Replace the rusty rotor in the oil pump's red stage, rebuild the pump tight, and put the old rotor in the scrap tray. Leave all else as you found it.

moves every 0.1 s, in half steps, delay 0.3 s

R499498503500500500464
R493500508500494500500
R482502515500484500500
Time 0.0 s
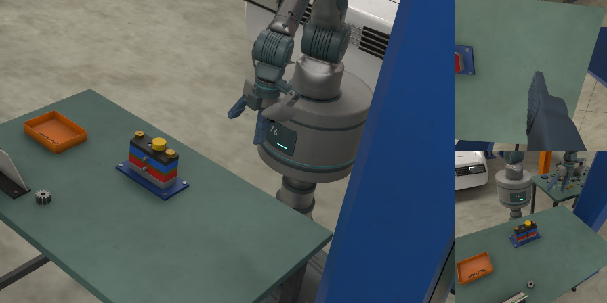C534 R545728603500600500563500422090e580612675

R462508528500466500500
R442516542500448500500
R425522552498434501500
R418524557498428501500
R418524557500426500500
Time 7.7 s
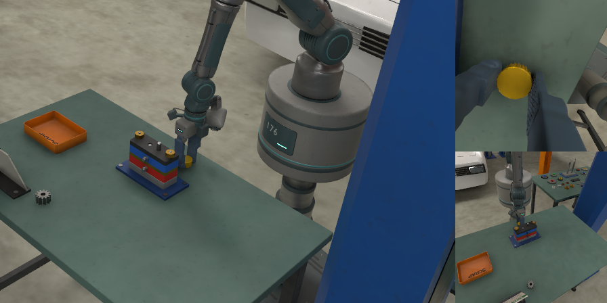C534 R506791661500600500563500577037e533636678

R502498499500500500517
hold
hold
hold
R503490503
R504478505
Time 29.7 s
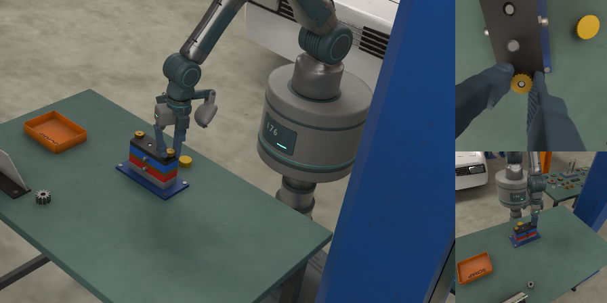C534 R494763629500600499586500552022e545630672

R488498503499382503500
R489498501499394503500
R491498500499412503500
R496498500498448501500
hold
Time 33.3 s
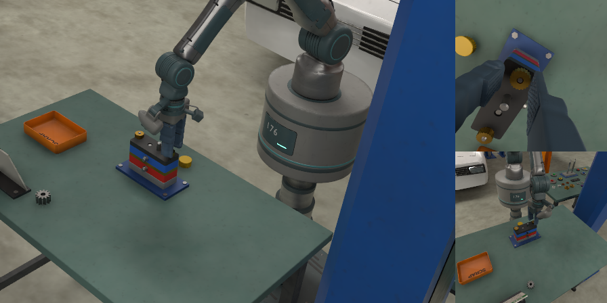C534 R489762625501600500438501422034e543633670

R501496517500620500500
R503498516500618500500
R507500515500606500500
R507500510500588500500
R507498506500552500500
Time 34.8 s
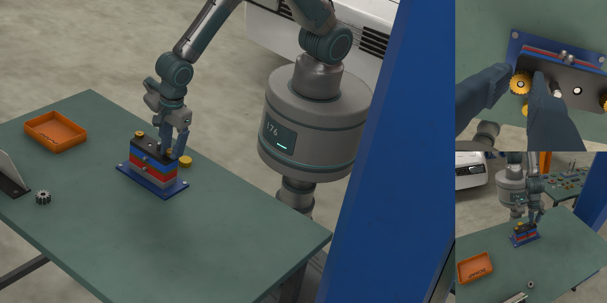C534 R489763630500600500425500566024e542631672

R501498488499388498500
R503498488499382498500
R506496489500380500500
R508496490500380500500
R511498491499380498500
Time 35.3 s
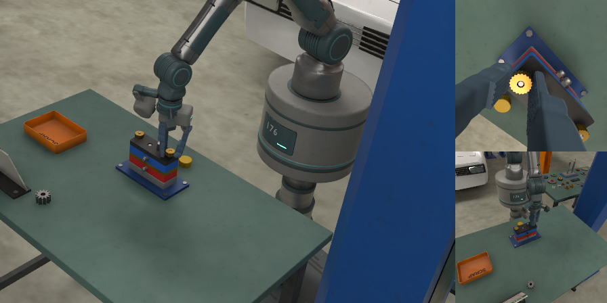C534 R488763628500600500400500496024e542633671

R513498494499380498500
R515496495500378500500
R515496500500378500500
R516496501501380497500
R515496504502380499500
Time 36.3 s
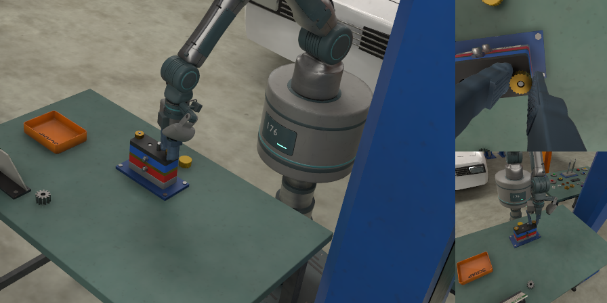C534 R493763626499600500563500422024e545631670

R502496514501380502500
R500498515501380502500
R498498514501380502500
R494496511501378502500
R492496510501378502500
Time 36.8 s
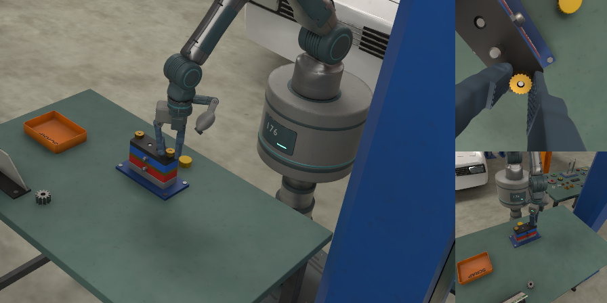C534 R494763629500600499598500521024e545630672

R490496507501380502500
R489494505499380503500
R490496502500382500500
R491496500500394500500
R493496499500414500500
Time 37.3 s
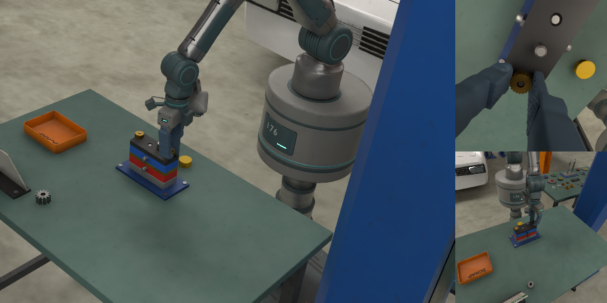C534 R492763631500600500535500593024e544630672

R497496499498448501500
R500496500
hold
hold
R501480502
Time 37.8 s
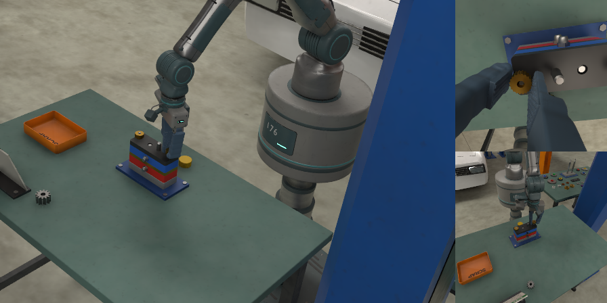C534 R490763631501600500453501588024e543631673

R503460501
R506434499500506500500
R515424495500516500500
R538444483500544500500
R565482468502574499500
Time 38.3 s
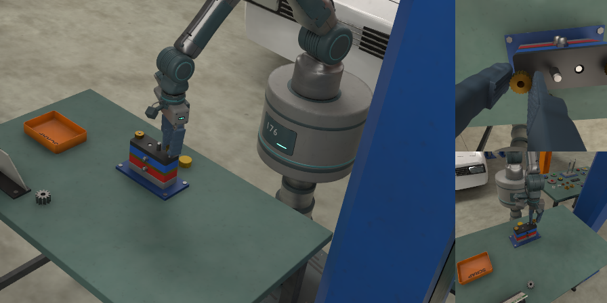C534 R490757631501600499454501589024e546627675

R581522461502594499500
R585546459500600500500
R578566464499592498500
R565578470497578499500
R545588479497556499500
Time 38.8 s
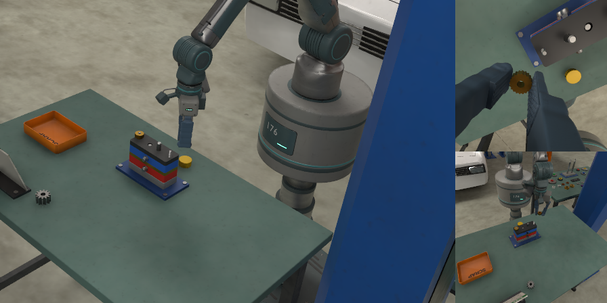C534 R502750625500600500500500600024e554623674

R530588488500538500500
R517586494500522500500
R510584498498512501500
R505574502
R503558503
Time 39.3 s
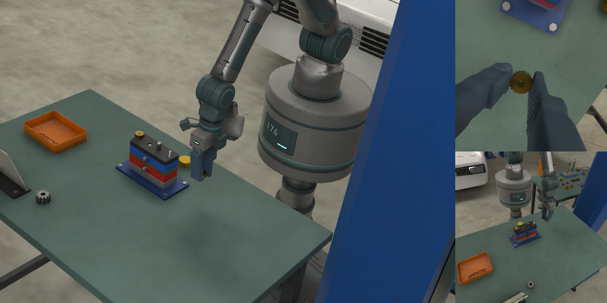C534 R517774617500600501561500579024e552634659

R501534502
R501516502
R501506502
R501504502
hold
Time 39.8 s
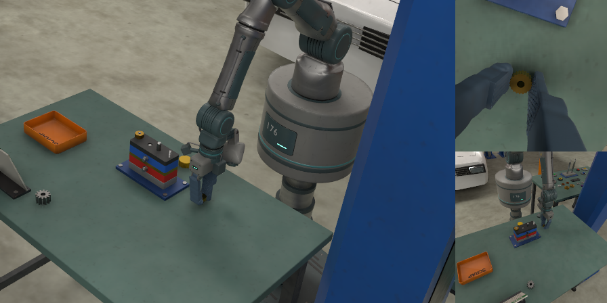C534 R518790617500600500563500577024e548642653

hold
R501500502500500500514
hold
hold
hold
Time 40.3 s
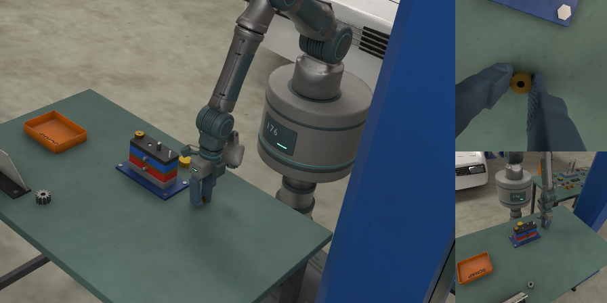C534 R518791617500600500563501577024e548643653

R501492502
R502480504
R502454505
R502422505500502500500
R496400506500514500500
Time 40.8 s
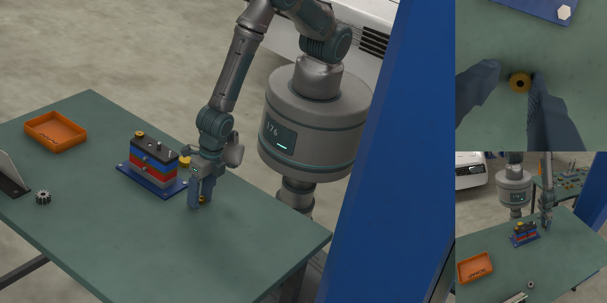C534 R518790617500600500563500577038e548643653

R489392509500534500500
R477398517500560500500
R464410523499588498500
R458428528499606498500
R456446529502612499500
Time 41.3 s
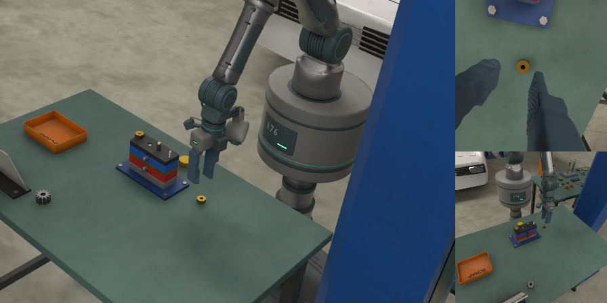C534 R516766619499600499580501560038e556627665

R458460528502612499500
R457466526500612500500
R458472528500612500500
R458478528500612500500
R458484528500612500500
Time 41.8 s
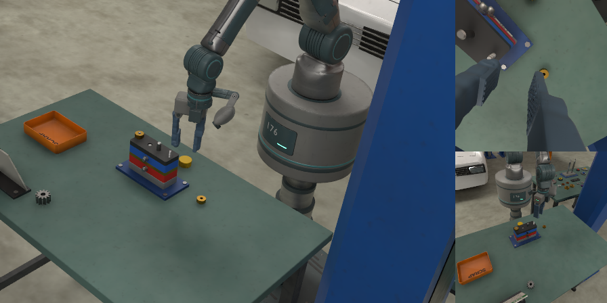C534 R505753625500600500597500474038e555623673

R458486528500612500500
R458486528503612501500
R458488528503612501500
R458490528500612500500
R458492528498612501500
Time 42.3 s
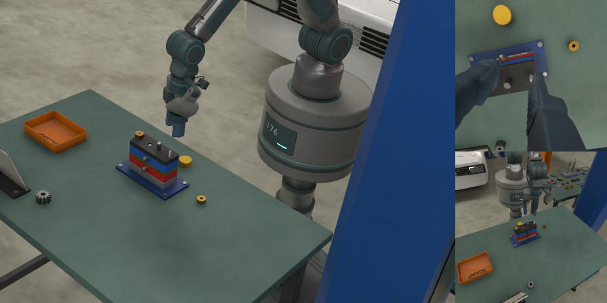C534 R494748632500600500528500404038e551622678

R458492528501612502500
R460492527503612501500
R458494528501614502500
R460496527500614500500
R460496527500612500500
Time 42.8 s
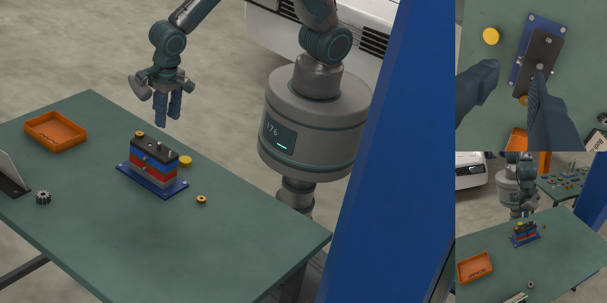C534 R482746639501600500432501427038e546624681

R457500526501612502500
R460506527501608502500
R462512524500600500500
R473526519500576500500
R485546511501544502500
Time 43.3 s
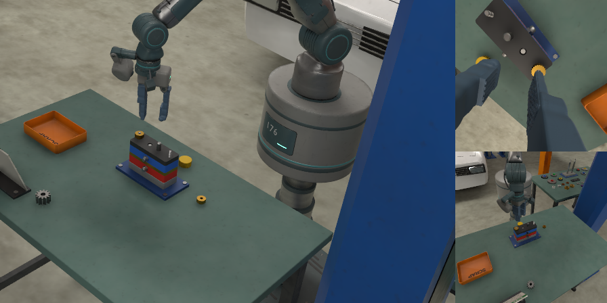C534 R470746646501600500402501522038e540627684

R497560503501518502500
R503562501
R504550500
R504528500
R504510498
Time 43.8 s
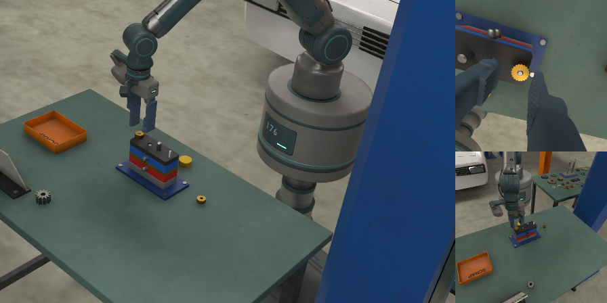C534 R465757650501600500424501564038e533633684

R504504498
R504502498500500500500
R504500498
hold
hold
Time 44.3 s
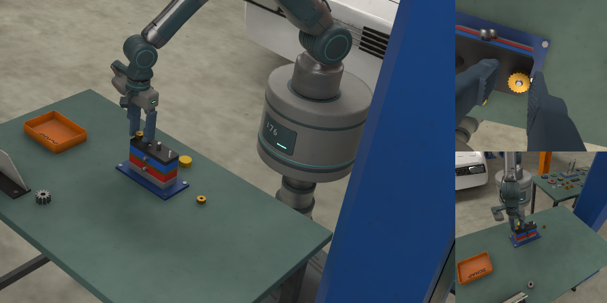C534 R465764650500600500423500564038e530637682

hold
R503498501500500500462
hold
hold
hold
hold
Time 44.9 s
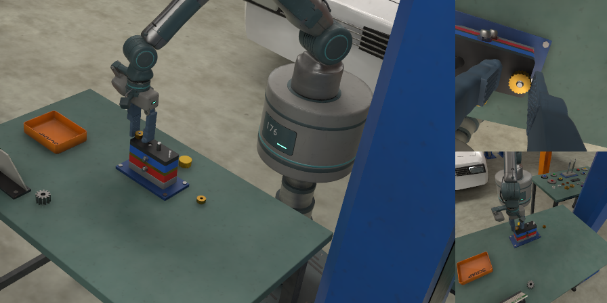C534 R466764649501600500423501564028e530637682

hold
R500496500500482500500
R500496496500452500500
R498496492500422500500
R499496489498402501500
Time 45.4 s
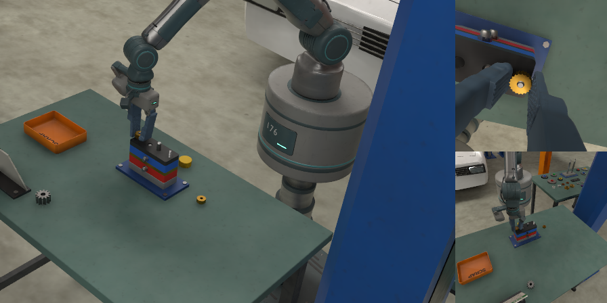C534 R466764649500600500423500563024e530637682

R501496488498394501500
R504496489498390501500
R506496489500388500500
R507496490500388500500
R509496491500396500500
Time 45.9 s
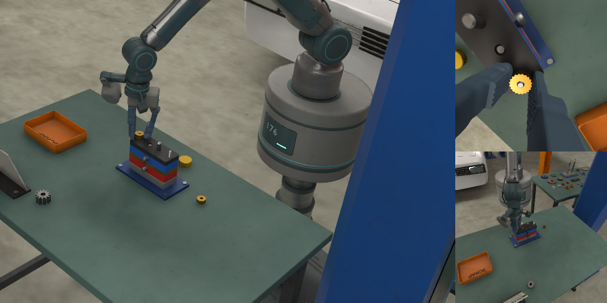C534 R465764647500600500402500479024e530638680

R508496494500410500500
R507496497499436498500
R504496500499470498500
R503496501500492500500
hold
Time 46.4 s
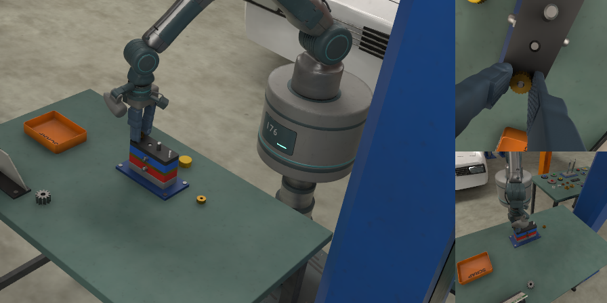C534 R467764645500600500452500412024e531638679

hold
R504496500500468500500
R508496498500434500500
R511496499500408500500
R513496500500394500500
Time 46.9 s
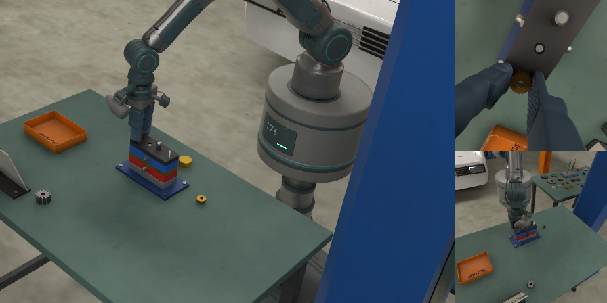C534 R467764644500600500457500410024e531638679

R512496503500388500500
R511496506500388500500
R510496508500388500500
R509496509500386500500
R507496510500386500500
